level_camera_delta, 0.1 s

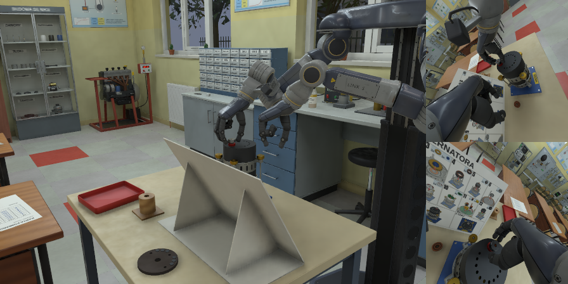R 53 318 1128, 1 100 2, -96 1 -29, 30, tips 15 25 124, 24 70 125, 7 70 125, -10 40 65, -21 39 59. L 171 299 1003, 0 100 0, 87 0 -49, 17, tips 15 -24 124, 15 -70 125, 6 -43 74, -10 -41 66, -21 -39 59. Base. Camera 1360, -1 28 96, 100 3 0

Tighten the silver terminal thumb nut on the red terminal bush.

R499500502499460500502t500498500i500500500m500501500r500500501l500500500 L500500501500500500499t500500500i500500500m500500500r500500500l500500500 B500500500
